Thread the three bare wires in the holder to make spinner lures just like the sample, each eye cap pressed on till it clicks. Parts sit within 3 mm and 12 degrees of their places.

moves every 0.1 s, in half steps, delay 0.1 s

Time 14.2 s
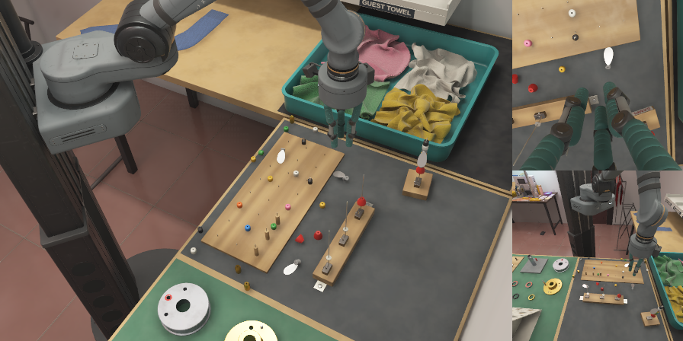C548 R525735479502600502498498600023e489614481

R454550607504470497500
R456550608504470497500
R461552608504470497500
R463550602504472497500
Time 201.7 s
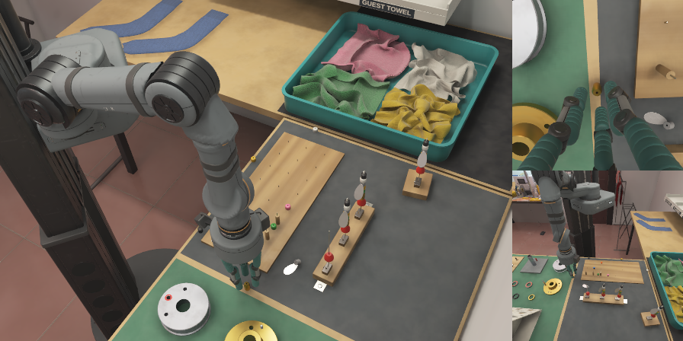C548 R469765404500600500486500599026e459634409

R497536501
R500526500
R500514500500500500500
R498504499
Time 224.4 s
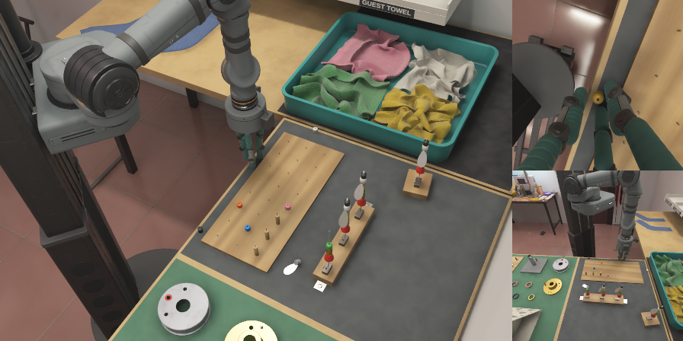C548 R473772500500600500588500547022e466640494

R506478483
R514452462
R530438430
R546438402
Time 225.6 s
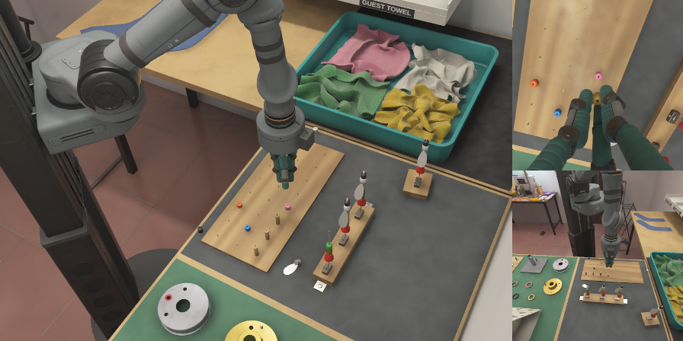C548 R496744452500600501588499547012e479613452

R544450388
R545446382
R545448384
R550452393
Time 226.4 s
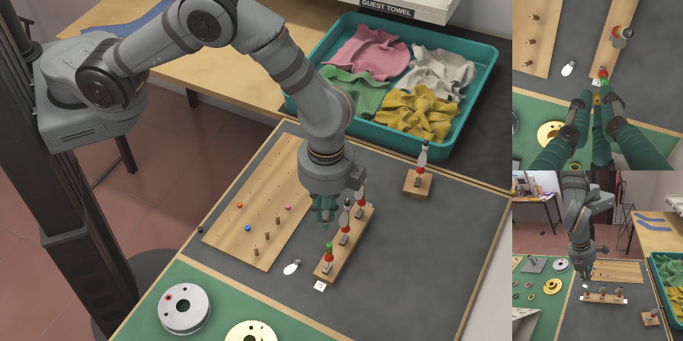C548 R513728412500600501588500547012e474614427

hold
R502500501
hold
hold
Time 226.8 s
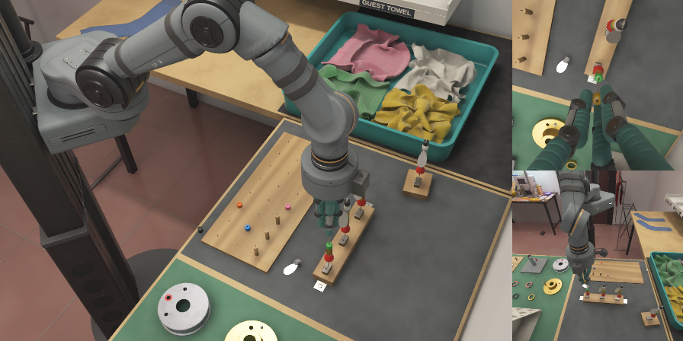C548 R514729411500600500588500547012e474614427

R502506501
R503510504
R503512504
R501514503
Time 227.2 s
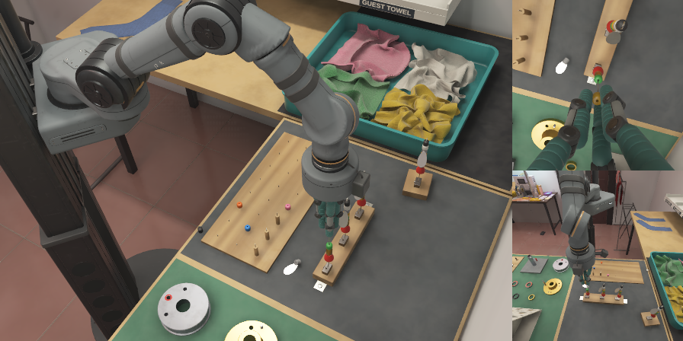C548 R514730412500600500588500547012e475615427

R501514503
R502512501
R502510501
R502508501
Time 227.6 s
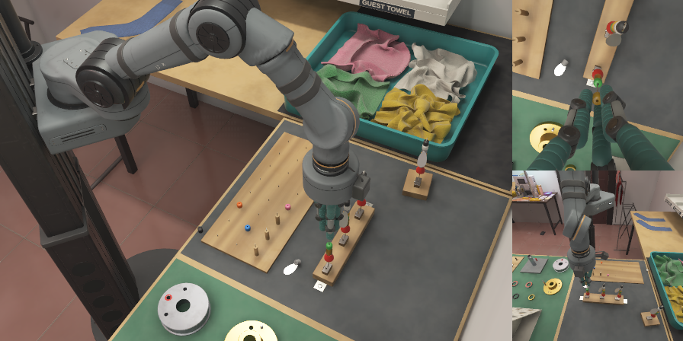C548 R514733412500600500588500547012e476617427

hold
hold
R501514503
R501528503
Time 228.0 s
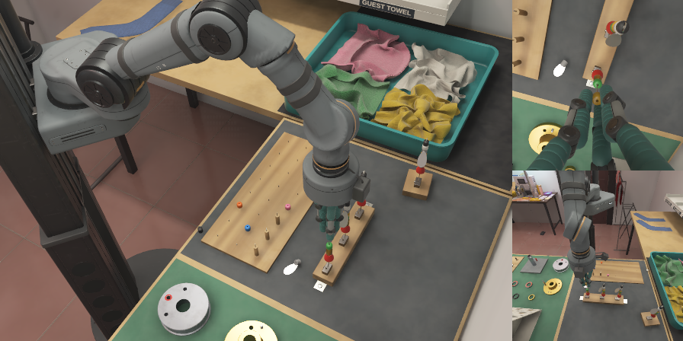C548 R514735412500600500588500547012e477618427

R504538502
R504540502
R504532502
R503520504
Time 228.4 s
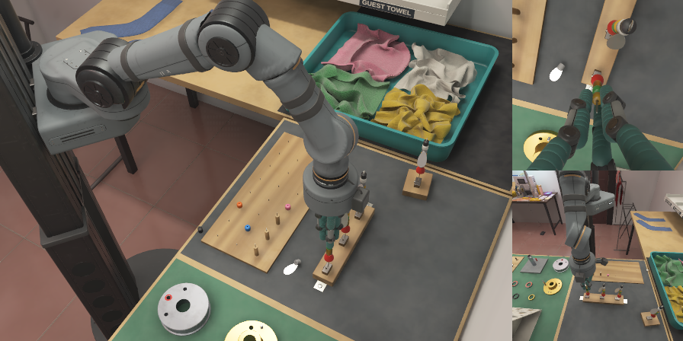C548 R514742412500600501588500547012e479623426

R503510504
hold
hold
R500500500500500500500
hold
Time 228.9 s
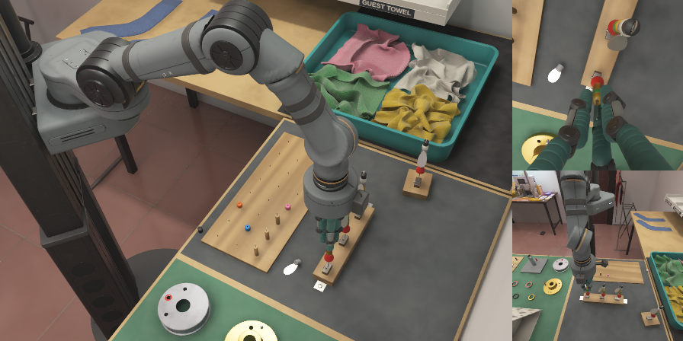C548 R514744412500600500588500547012e480624426

hold
hold
R499500502500500500514
R499500502500500500510
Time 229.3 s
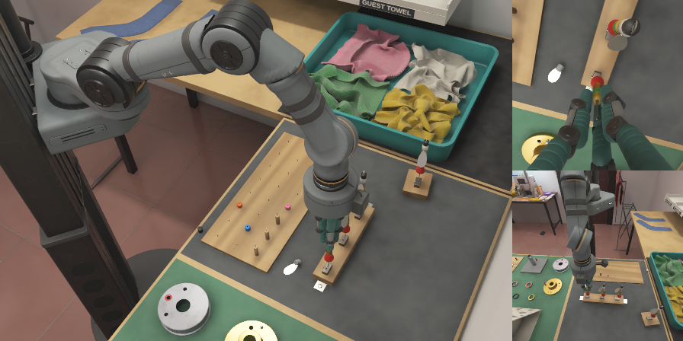C548 R514744412500600500588500547012e480624426

hold
hold
hold
hold
R500492500
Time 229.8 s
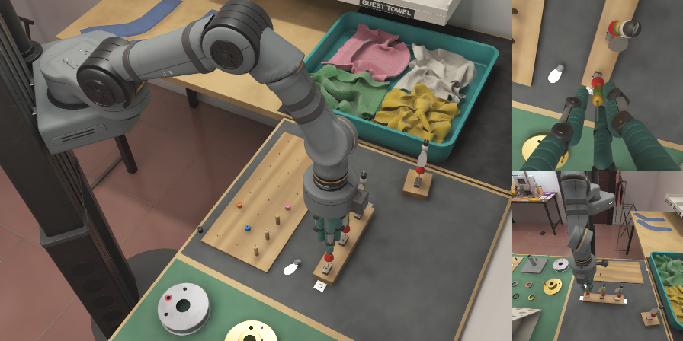C548 R514744412500600500588500547022e480624426

R498468499
R485460504500486500500
R454482513500456500500
R434514521500428500500
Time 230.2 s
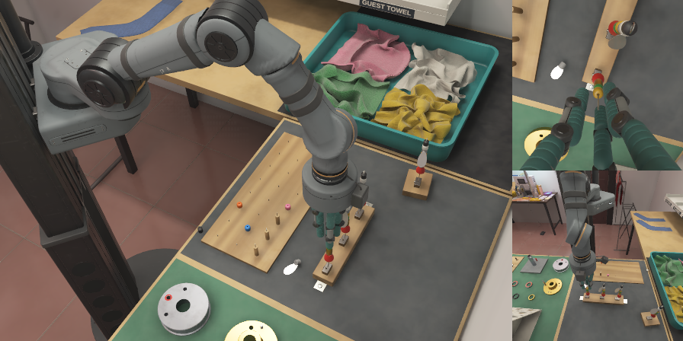C548 R512738413500600500584500555022e476618427

R438540518500416500500
R451558514501412503500
R461570512501412503500
R471576508502416501500
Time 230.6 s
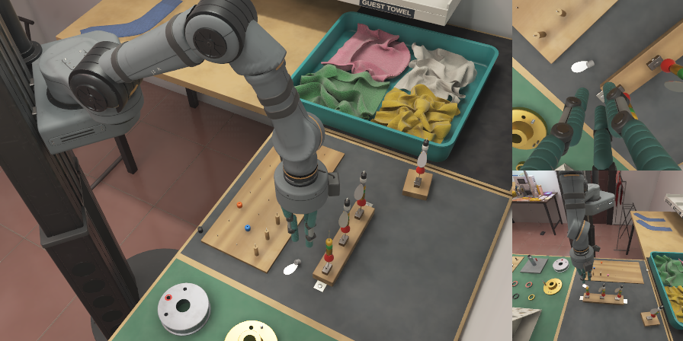C548 R500748416500600500535500594022e476622425

R482586505500432500500
R493582501500452500500
R497562501500476500500
R500536500
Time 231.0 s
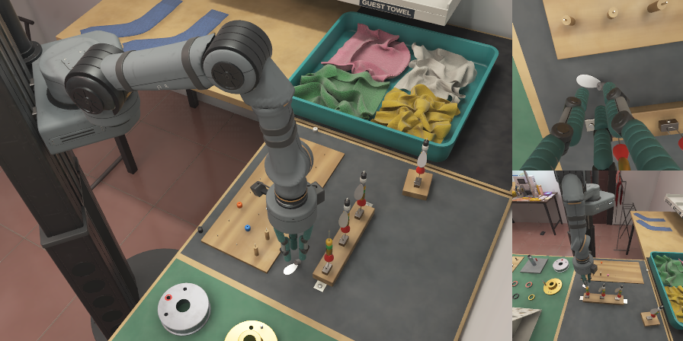C548 R496765417499600500491500600022e480636423

hold
hold
hold
hold
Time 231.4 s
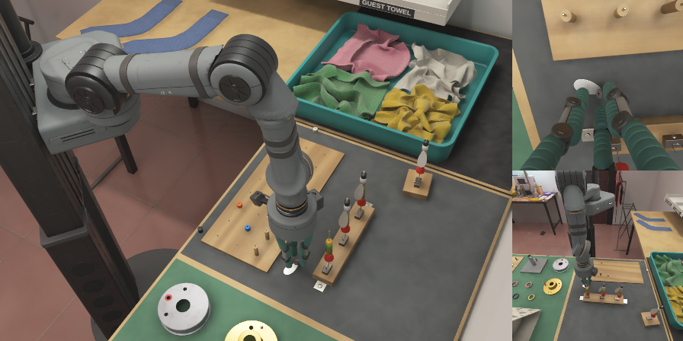C548 R496768417500600500490500600022e481637423

R498510499
R495520497
R497520496
R501512498
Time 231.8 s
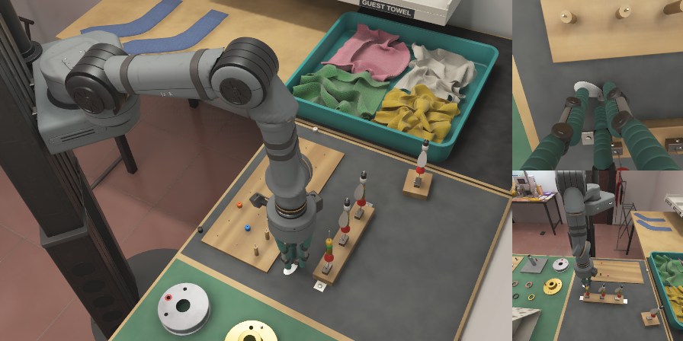C548 R495771417500600500490500600022e481640422

R500506500
hold
hold
R500500500500500500487
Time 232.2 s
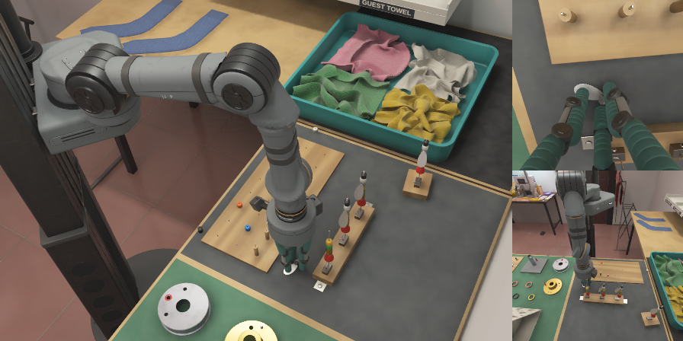C548 R496772417500600500490500600022e482641422

hold
hold
hold
hold
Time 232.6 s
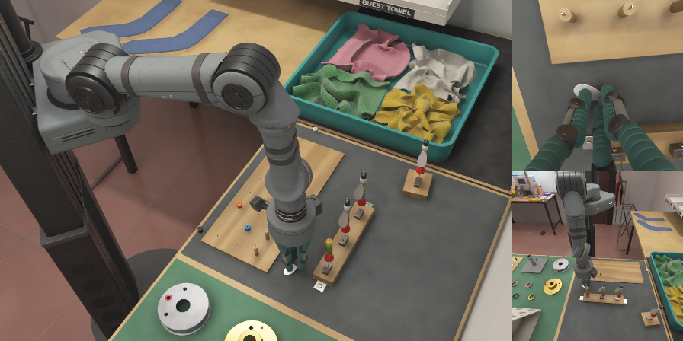C548 R496772417500600500490500600015e482641422

hold
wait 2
R500500500500496500500
R501500498500482500500
R501498498500466500500
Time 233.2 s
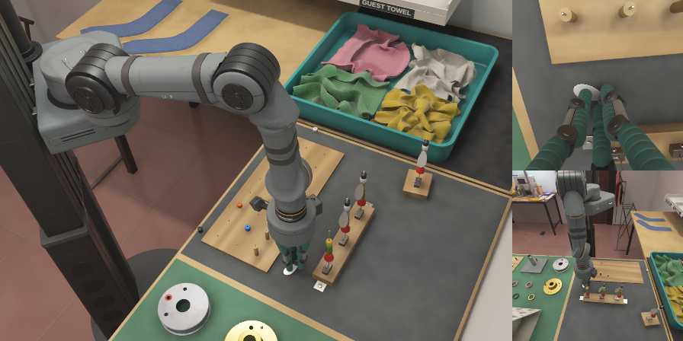C548 R496772417500600500488500599015e481641422

R501498498500454500500
R504498497500448500500
R504500497500450500500e489504499
R503500499500460500500
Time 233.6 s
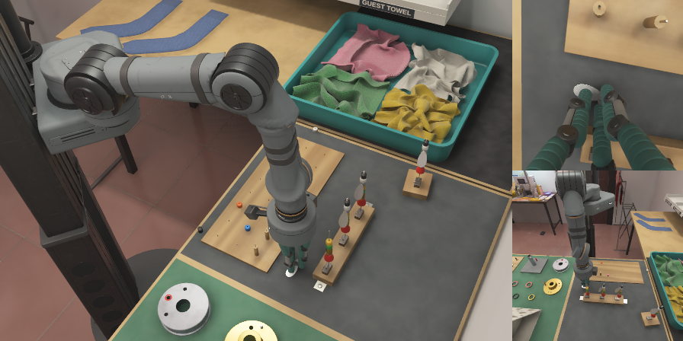C548 R496772416500600500454500589015e480641422

R500500500500476500500
hold
hold
hold
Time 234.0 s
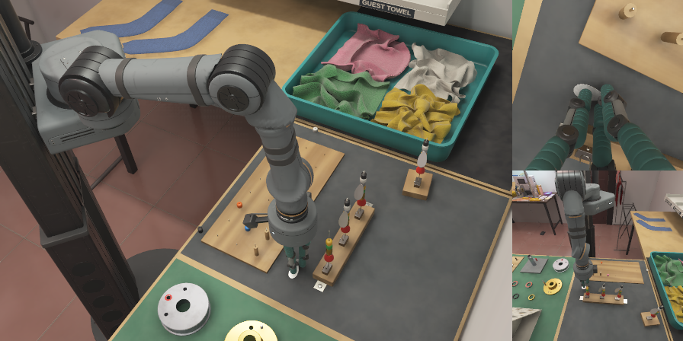C548 R496772416500600500441500581015e480641422

R500500500500500500514
R500500500500500500510
hold
hold
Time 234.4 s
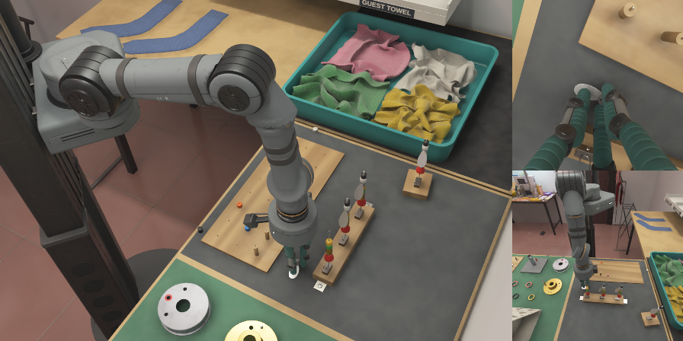C548 R496772416500600500441500581024e480641422

R500498500
R500484500497500501500
R499470502491500505500
R499462506481500511500
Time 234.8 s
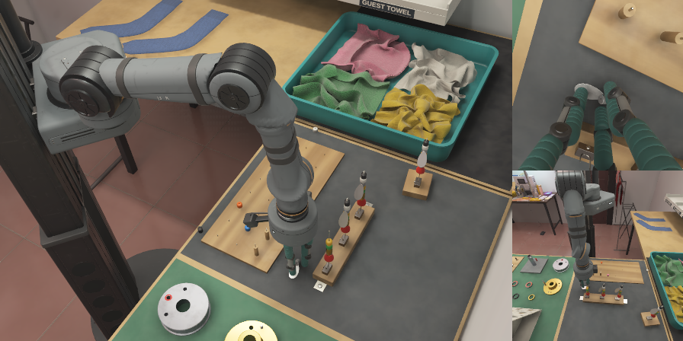C548 R496769416499600498441501581025e480638424

R499464506472502515500
R501476503462502519500
R504488502450502525500
R507496504442502527500
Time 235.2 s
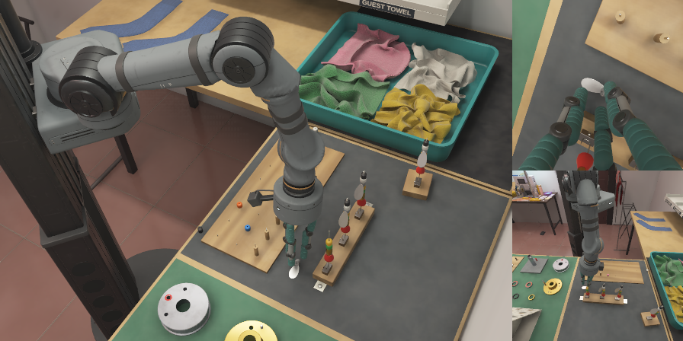C548 R496763417487596476441512580025e483639440

R507500508437500529500
R505504507435500528500
R505506507435500528500
R505508507443500526500
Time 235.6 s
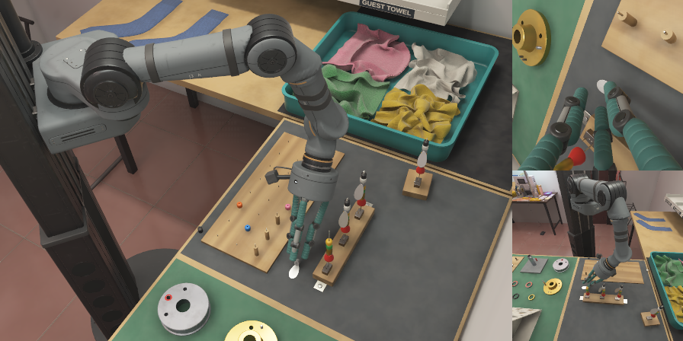C548 R497763418469572438437534570025e494661464

R504508506455500520500
R500504504472500511500
hold
hold
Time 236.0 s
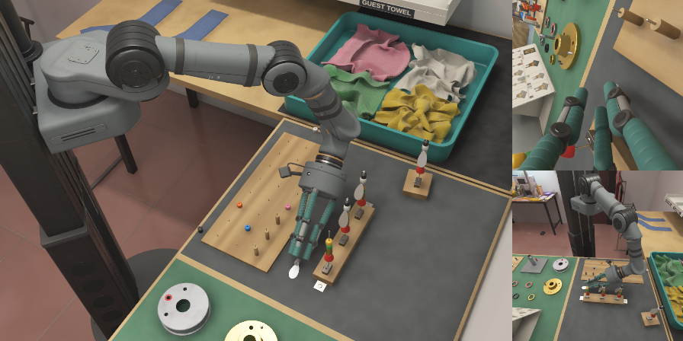C548 R498764420461549422433543560025e495678473

hold
R500502500
hold
hold
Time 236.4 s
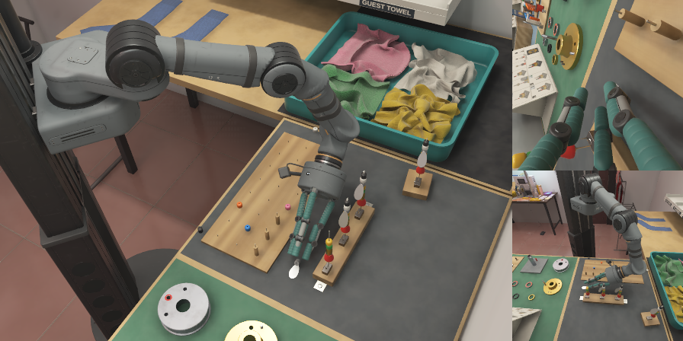C548 R498764419462549421433544560025e495679473

R498502499
hold
hold
hold
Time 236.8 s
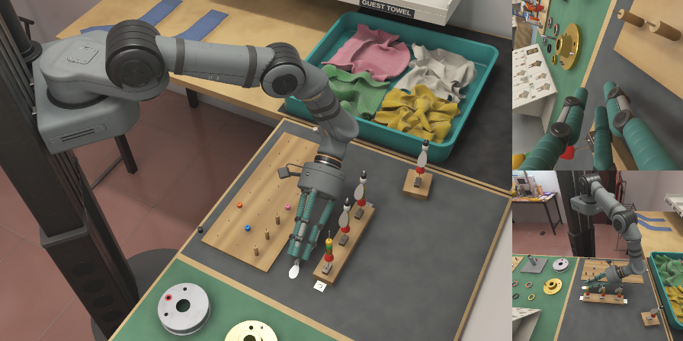C548 R498765419462549421433544560025e495679473

R500502500
R500506500
R500510500
R498512499
R498512499
